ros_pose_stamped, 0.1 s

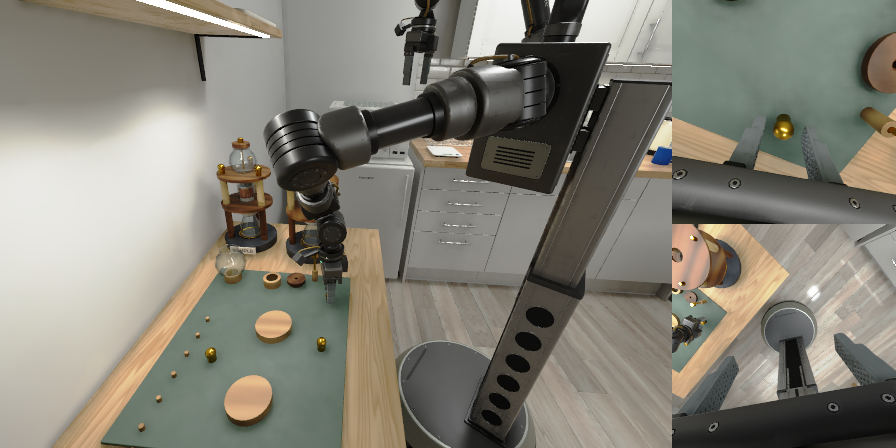R 385 -38 1326, 0 0 -100, 0 -100 0, 110. L 360 386 801, 0 0 -100, 72 -69 0, 42. Base. Camera -37 895 1361, 53 -71 -47, -79 -61 3
right_pose: {position: {x: 0.3851, y: -0.0376, z: 1.3265}, orientation: {x: 1.000, y: 0.000, z: 0.000, w: 0.000}}
right_gripper: {position: 0.1100}
left_pose: {position: {x: 0.3598, y: 0.3856, z: 0.8005}, orientation: {x: 0.919, y: 0.393, z: 0.000, w: 0.002}}
left_gripper: {position: 0.0419}
base: {forward: 0.0000, left: 0.0000, turn_left: 0.000}

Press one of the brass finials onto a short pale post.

right_pose: {position: {x: 0.3848, y: -0.0378, z: 1.3266}, orientation: {x: 1.000, y: 0.000, z: 0.000, w: 0.000}}
left_pose: {position: {x: 0.3598, y: 0.3857, z: 0.7954}, orientation: {x: 0.919, y: 0.393, z: 0.000, w: 0.002}}
left_gripper: {position: 0.0139}
